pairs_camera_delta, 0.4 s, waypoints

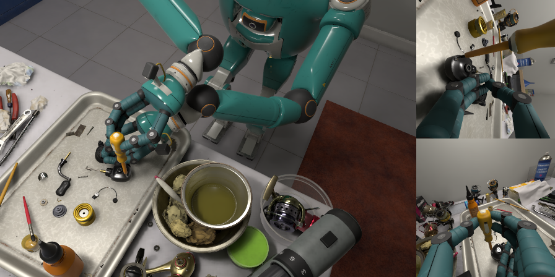R -159 0 573, -66 72 -21, -73 -54 42, 17, tips 0 -18 145, 12 15 146, -12 16 146. L -215 35 683, -87 50 2, -38 -63 -67, 0, tips 0 7 145, 12 -1 145, -12 -1 146. Camera 1375, 9 -58 -81

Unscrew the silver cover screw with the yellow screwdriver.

R: position x=-1 y=+0 z=-3 rotation rx=+1.7 ry=+0.9 rz=-0.4 grip=-15 thumb thumb_x=+0 thumb_y=+23 thumb_z=-11 index index_x=+0 index_y=-18 index_z=-8 middle middle_x=+0 middle_y=-19 middle_z=-8 | L: position x=+0 y=+3 z=+3 rotation rx=+0.2 ry=+0.0 rz=-0.1 thumb thumb_x=+0 thumb_y=-3 thumb_z=-1 index index_x=+0 index_y=-2 index_z=+0 middle middle_x=+0 middle_y=-1 middle_z=+0
